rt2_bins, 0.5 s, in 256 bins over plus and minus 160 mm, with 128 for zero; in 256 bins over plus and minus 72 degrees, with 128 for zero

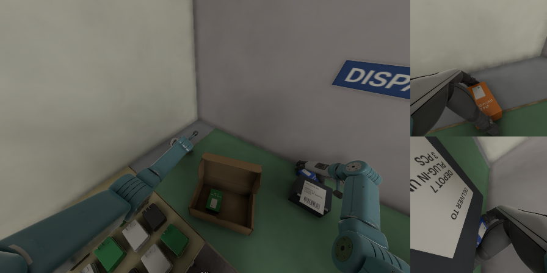R 587 -437 19, 20 -24 -95, 77 64 0, 96, tips 16 -10 124, 21 104 125, 4 104 125. L 697 219 21, 47 -18 -87, -36 -93 0, 96, tips 15 10 124, 22 -104 125, 4 -103 126. Base. Camera 148 11 602, 75 10 -66, 13 -99 0

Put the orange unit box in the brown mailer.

0 128 128 128 128 128 128 38 128 134 129 128 123 129 128 122 128 128 128 128 128 128 128 34 128 121 129 127 136 129 128 133 128 128 128 128
